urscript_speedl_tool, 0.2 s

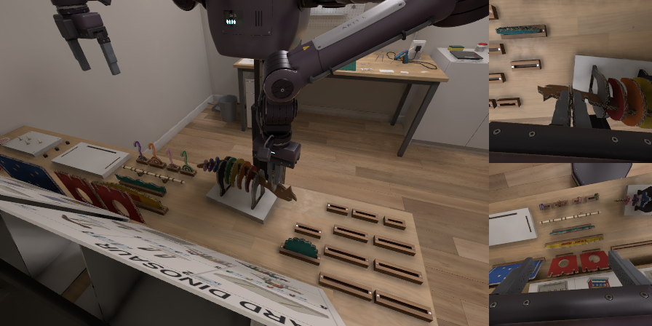R -396 162 620, 0 100 0, 90 0 -44, 110. L 62 426 445, -1 100 -1, -87 0 49, 6. Base. Camera 586, -3 64 77, 100 5 0

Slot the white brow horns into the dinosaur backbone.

speedl(in_tool([0.000, 0.000, 0.000, 0.00, 0.00, 0.00]), a=5) # right
rq_move(0) # right
speedl(in_tool([-0.002, 0.001, 0.024, 0.00, 0.00, 0.00]), a=5) # left
rq_move(255) # left
set_base([0.000, 0.000, 0.00])
